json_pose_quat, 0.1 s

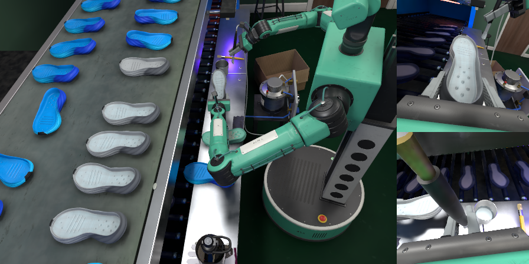R 602 -285 902, 73 30 -61, 39 -92 2, 15. L 584 -35 810, 32 -90 -29, -94 -33 -1, 70. Base. Camera 152 981 1920, 32 -53 -78, -92 -38 -11
{"right": {"position": [0.602, -0.285, 0.902], "rotation": [0.079, -0.880, -0.181, -0.432], "gripper": 0.015}, "left": {"position": [0.584, -0.035, 0.810], "rotation": [0.343, 0.652, -0.467, 0.489], "gripper": 0.070}, "base": [0.000, 0.000, 0.000]}

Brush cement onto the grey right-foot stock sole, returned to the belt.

{"right": {"rotation": [0.078, -0.880, -0.181, -0.432], "gripper": 0.000}, "left": {"position": [0.576, -0.019, 0.875], "rotation": [0.365, 0.623, -0.416, 0.552], "gripper": 0.064}}
